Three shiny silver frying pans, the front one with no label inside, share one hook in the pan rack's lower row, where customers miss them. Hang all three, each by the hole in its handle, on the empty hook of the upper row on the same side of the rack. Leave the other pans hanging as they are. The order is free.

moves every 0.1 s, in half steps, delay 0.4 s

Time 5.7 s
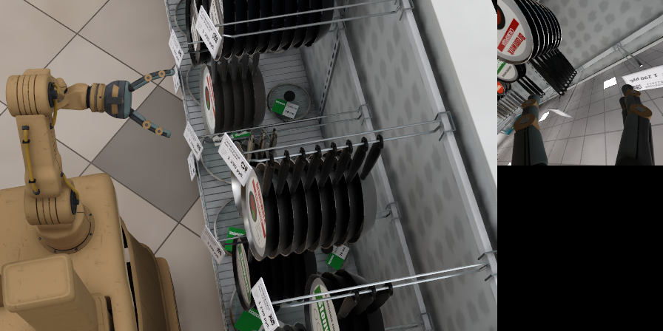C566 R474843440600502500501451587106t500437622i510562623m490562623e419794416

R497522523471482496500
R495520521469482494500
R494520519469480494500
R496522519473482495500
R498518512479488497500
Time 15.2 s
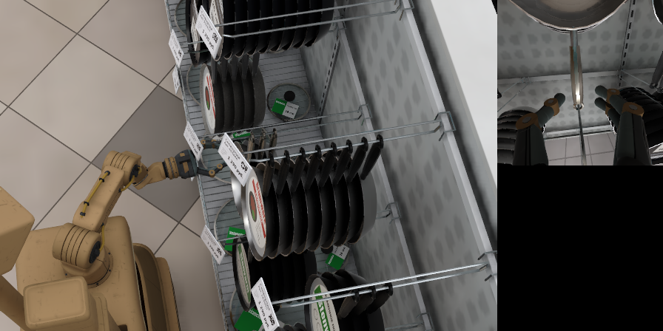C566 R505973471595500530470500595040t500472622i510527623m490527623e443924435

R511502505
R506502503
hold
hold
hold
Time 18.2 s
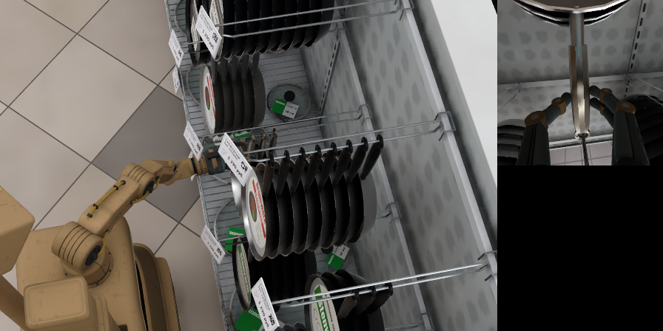C566 R519973473595500530470500595020t500483622i510517623m490517623e450929431

hold
R498494500
hold
hold
R486498498
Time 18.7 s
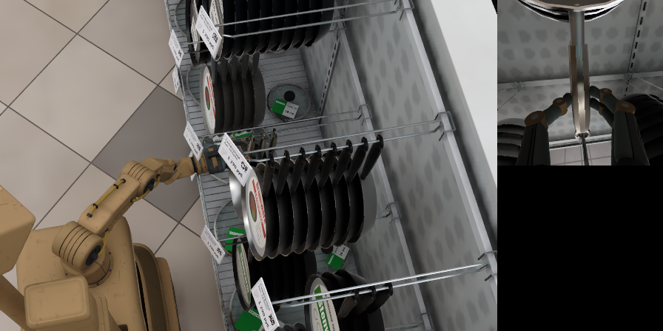C566 R519971473595500530470500595018t500485621i510517623m490517623e450926431

R469498494
R452496490
R440498488
R424498486
R415498483
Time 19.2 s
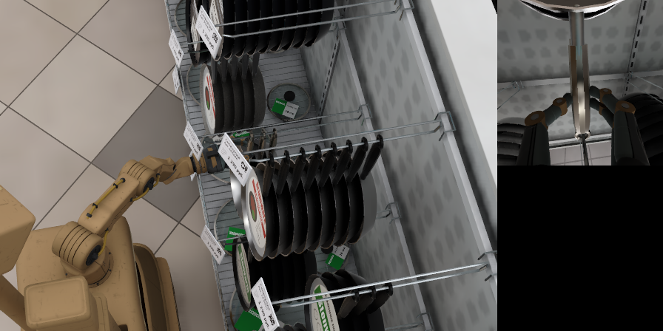C566 R517971473595500530470500595018t500485621i510517623m490517623e449924432

R417492482
R427486483
R442482487
R457484491
R473506493
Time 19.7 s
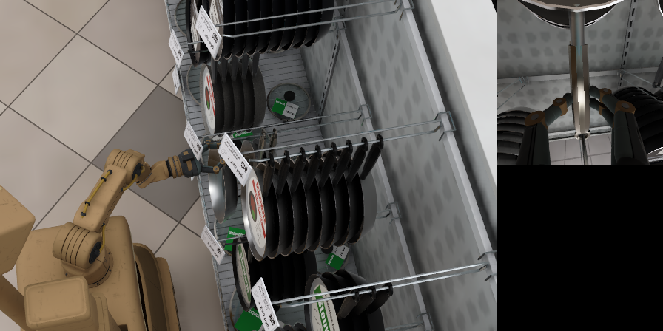C566 R498971469595500531469500595018t500485621i510517623m490517623e438919438

R483532496
R486544498
R481540496
R473524493
R465508492
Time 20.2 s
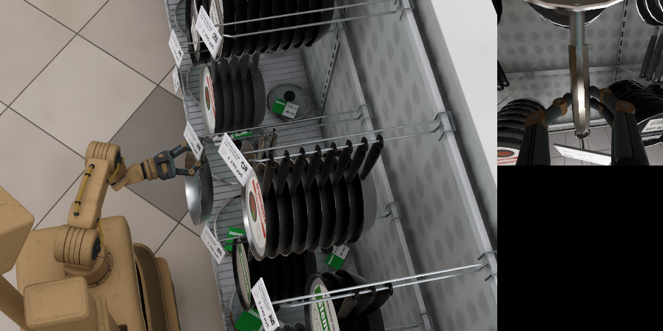C566 R485970466595500530470500595018t500485621i510517623m490517623e430919440

R457492491
R452478490
R455452492
R461428493t500529484i500474487m500475488
R471408494
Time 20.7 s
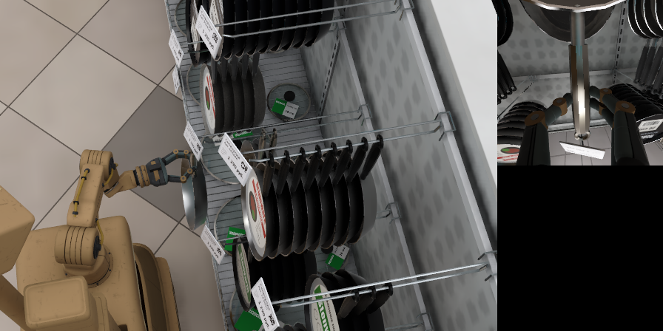C566 R478978465595500530470500595018t500485621i510517623m490517623e422924439

R479394495
R487386496
R494386499
R500390500
R500392500500500500500
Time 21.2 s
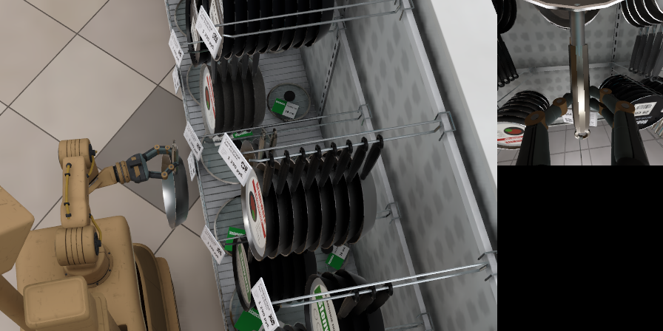C566 R467961463595501531469500595018t500484621i510517623m490517623e413904440

R500394498
R500394500500500500500
R500394500500500502500
R498396500501500504500
R498396500501500506500
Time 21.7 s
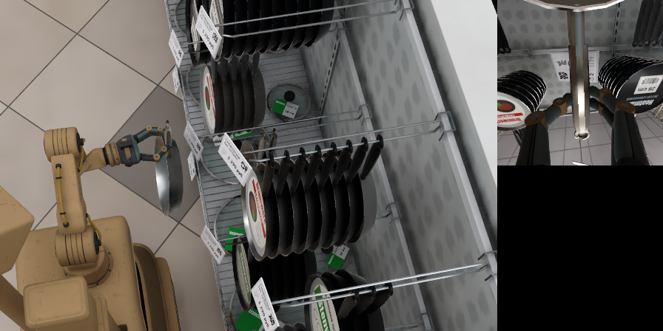C566 R465931462595502531469500595018t500484621i510516623m490517623e414876428

R498394500499500506500
R500394500499500506500
R504394501499500506500
R508392503499500506500
R515392504499500506500
